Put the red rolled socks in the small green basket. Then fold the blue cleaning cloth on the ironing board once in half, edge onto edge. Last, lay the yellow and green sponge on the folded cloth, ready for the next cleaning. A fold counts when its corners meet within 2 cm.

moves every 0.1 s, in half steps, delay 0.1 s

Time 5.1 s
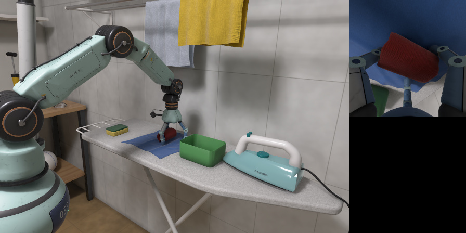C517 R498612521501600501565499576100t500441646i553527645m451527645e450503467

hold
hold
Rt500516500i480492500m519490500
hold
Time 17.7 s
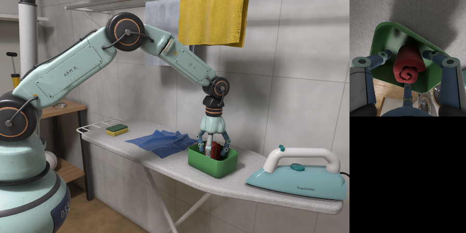C517 R534601463500600500568500427074t500453646i538522647m461521647e463496437

R479504556502484501500
R481504551499486502500i546504489
R484504539499490502500
R488506528501494502500
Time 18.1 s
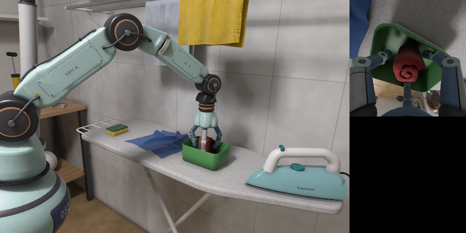C517 R530601475500600500576499435074t500453646i538522647m461521647e461497442

R493506517501496502500m456506489
Ri547504489
hold
hold
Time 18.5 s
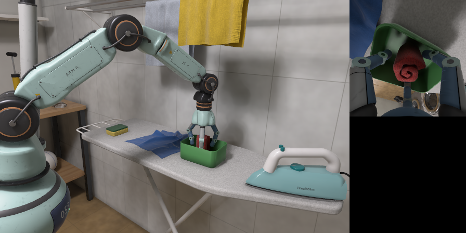C517 R529601478500600500577500437074t500453646i538522647m461521647e461497443

Rt500502500i510499499m491500499
Rt500506500i496496499m504497499
Rt500511498i489493497m512494497
Rt500501500i502501500m499501500
R501502498i505503501m497503501
Rt500496501i507504501m495504501
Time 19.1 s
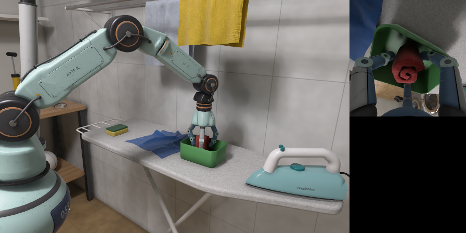C517 R529602478500600500577501437063t500459646i534519646m466519646e461497443

Ri505503501
Rt500499500i505502501
Rt500501500i505502501m496501501
Rt500501500
R500498500t500502500i498498500m501498500
R500496500t500506499i492494498m507495498
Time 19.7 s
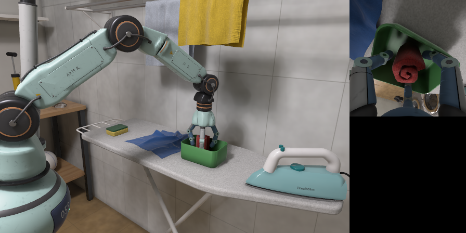C517 R529602478499600500577501437069t500457647i537523647m465522647e461497443

R500486500t500510498i487491497m512492497
R500474500t500501500i501500500m498501500
R501454496500498500500t500498500
R503428490499492498500t500498501i504501500m494503501
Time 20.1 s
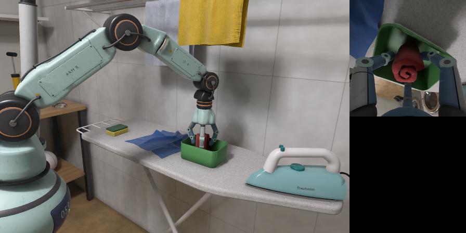C517 R529597478499600500578501437062t500460646i534520647m468519646e460495442

R507428469500478494500m497501501
R514454437498458491500i501500500m499500500
R520478418495444488500
R521488421494440486500i499500500
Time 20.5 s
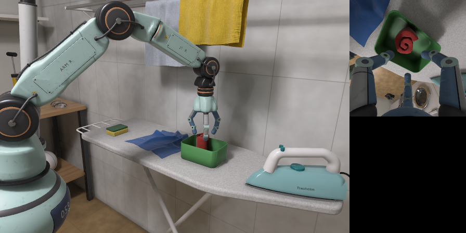C517 R531585468505600500590495457067t500458647i536520647m464521647e455486435

R523488430491440487500
R525486436491440487500
R530486440489438486500
R533484445487440488500
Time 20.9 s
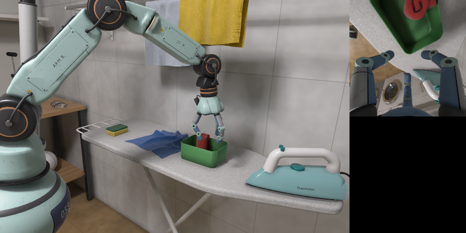C517 R536582452516599498599484502067t500458647i536521647m464520647e452482428

R537482452485440487500
R542478456485440487500
R544478457483440487500
R545478461481442486500
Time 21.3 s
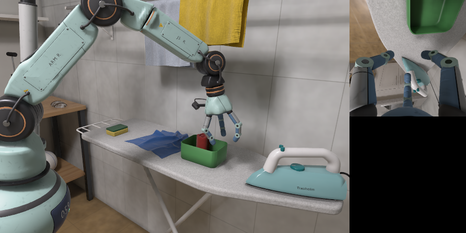C517 R545578442526597497586479547067t500458647i536521647m464520647e452481424

R549476462479442487500
R552476463479442487500
R557478463477444487500
R565482465474444488500
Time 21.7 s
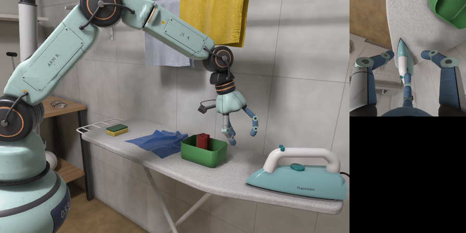C517 R556573433536593496555483582067t500458647i536521647m464520647e454482422

R576486470472444488500
R590492478472446488500
R599496483480460490500
R602498486491480495500
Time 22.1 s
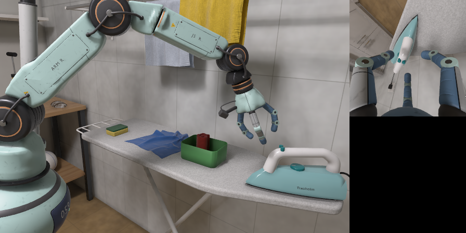C517 R574570426545589494517498598067t500458647i536521647m464520647e464492420

R586500490
R562502493
R537500496
hold
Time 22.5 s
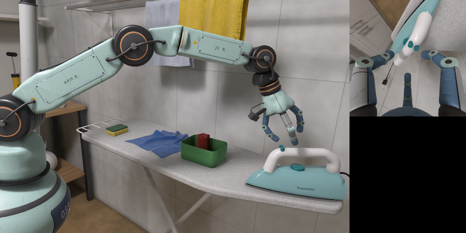C517 R590570424546589494512500599067t500458647i536521647m464520647e475510420

hold
hold
hold
R508512500t500495500i505503500m495503500
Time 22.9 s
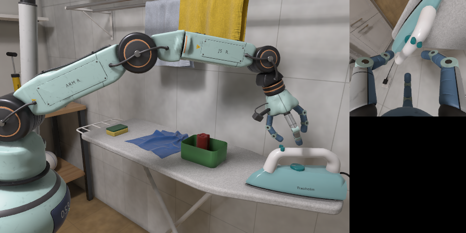C517 R591569424546588494513500599067t500458647i536521647m464520647e475510420

R518522501
R525532501
R527538500
R521542500
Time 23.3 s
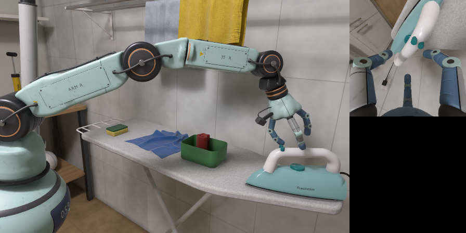C517 R595575424546588494513500599076t500454647i540523647m460523647e480521420

R515544500
R509536498
R504526499
R502514501
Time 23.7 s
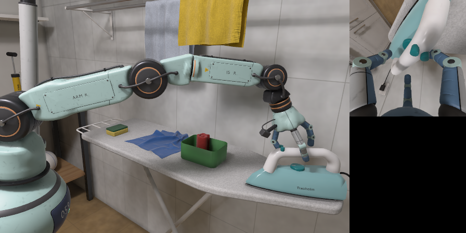C517 R598583424546588494513500599077t500454647i540523647m459523647e482527420

R500506500
hold
hold
Rt500506500i496498500m504498500
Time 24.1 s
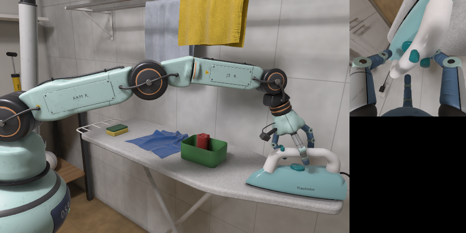C517 R598584424547588494513500599077t500454647i540523647m459523647e482527420

hold
Ri496498500m504498500
Rt500506499i496497500m504498500
Rt500506499i496497500m504498500
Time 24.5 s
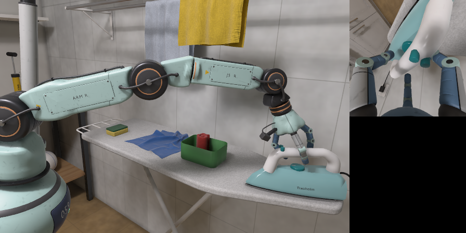C517 R598584424547588494513500599068t500459647i537521647m463521647e482527420

Rt500506500i496497500m504498500
Rt500505500i495498500m504497500
Rt500504500i495498500m504497500
Rt500505500i495498500m504497500
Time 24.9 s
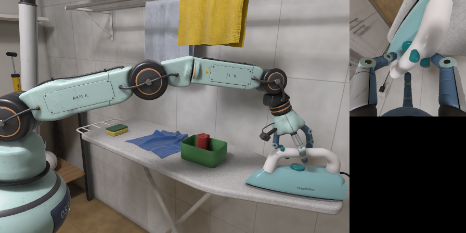C517 R598584424547588494513500599056t500467647i532518647m467519647e482527420

Rt500505500i496497500m504498500
Rt500505500i496497500m505498500
Rt500505500i496497500m504498500
Rt500505500i495497500m504498500
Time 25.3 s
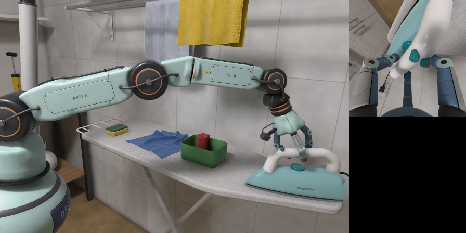C517 R598584424547588494513500599044t500473647i527515647m473516647e482527420

Rt500499500i495498500m504497500
Rt500499500i495498500m504497500
Ri495497500m499500500
Ri496497500m499500500
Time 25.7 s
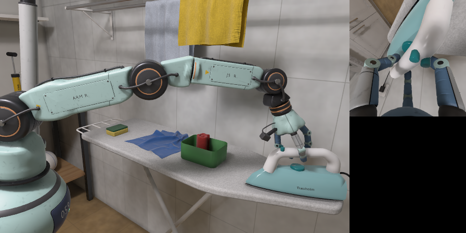C517 R598584424547588494513500599037t500472647i521513647m476514647e482527420

Ri496497500
Ri495497500
Ri495497500
Ri495497500
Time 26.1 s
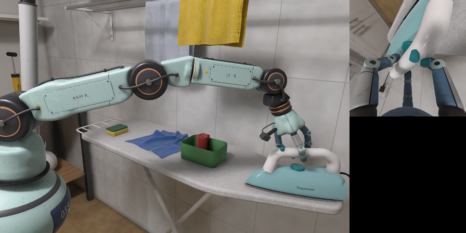C517 R598584424547588494513500599034t500472647i516509647m475515647e482527420

Ri495497500
Ri495497500
Rt500504499i496498498m504497499
Rt500509497i491495494m511494496
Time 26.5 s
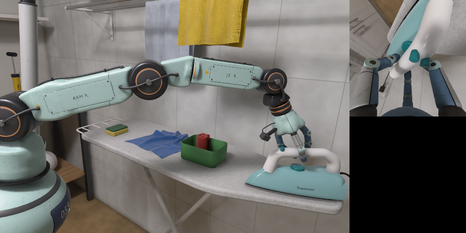C517 R598584424547588494513500599031t500472647i512507648m475514647e482527420

Rt500511496i490494493m512493495
Rt500512495i488492492m511493495
Rt500513495i487491492m508492496
Rt500514495i487490491m507491496
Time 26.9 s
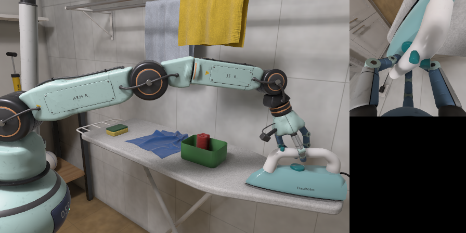C517 R598585424546588494513500599020t500476646i508506645m484512644e482528420

Rt500515494i486489490m507490496
Rt500515494i486488490m507489496
Rt500516494i486487490
Rt500517493i485487489m507488495
R495494503500502500500t500524488i477482480m516483488
R490494512500506500500t500526486i475480477m518481486
R481492522501514498500t500528485i475480477m517482486
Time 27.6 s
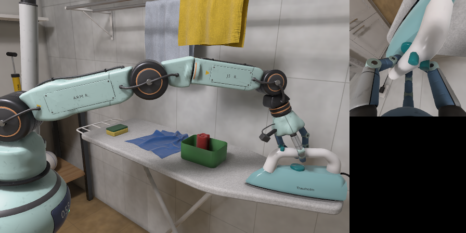C517 R597586425546589493514500599009t500478646i503503643m491508642e482526421

R474486530499524498500t500527485i480482481m511485491
R471488533498532499500i482484483
R473490534498536499500t500522488i483487484m517489487
R473494529500538500500i484490486m517487486
